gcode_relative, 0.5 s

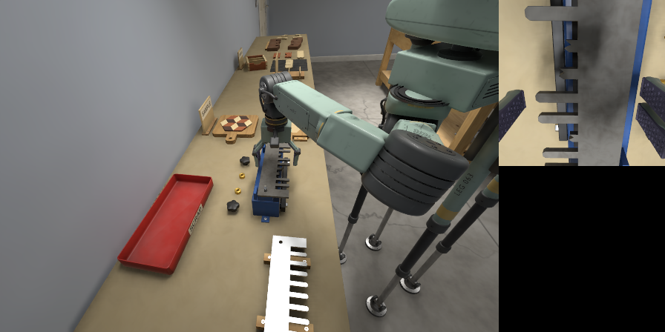R 529 -162 99, 0 0 -100, 87 -50 0, 106. Base. Camera 776 344 565, -22 -73 -65, -93 36 -8

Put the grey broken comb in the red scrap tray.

G91 G1 X0.0 Y0.0 Z0.0 A0.0 B0.0 C0.0 S53.6
